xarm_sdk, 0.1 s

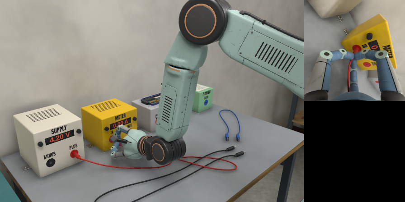R 604 156 40, 95 1 -31, 16 -87 47, 3, tips 0 -10 131, 7 3 131, -10 3 131. Base. Camera -103 636 514, 69 -63 -36, -67 -74 0
arm.set_servo_cartesian([603.9, 156.0, 40.5, 123.3, -55.8, 61.8])
arm.set_gripper_position(17)
arm.move_thumb(0.0, -9.7, 131.4)
arm.move_index(7.4, 3.1, 130.7)
arm.move_middle(-9.9, 3.3, 130.7)
base.move(0.0, 0.0, 0.0)

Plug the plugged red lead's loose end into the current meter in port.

arm.set_servo_cartesian([616.7, 155.2, 40.5, 123.2, -56.0, 61.9])
arm.set_gripper_position(0)
arm.move_thumb(0.0, -5.7, 130.4)
arm.move_index(3.0, 1.3, 128.9)
arm.move_middle(-2.9, 1.3, 128.7)
base.move(0.1, 0.0, 0.0)
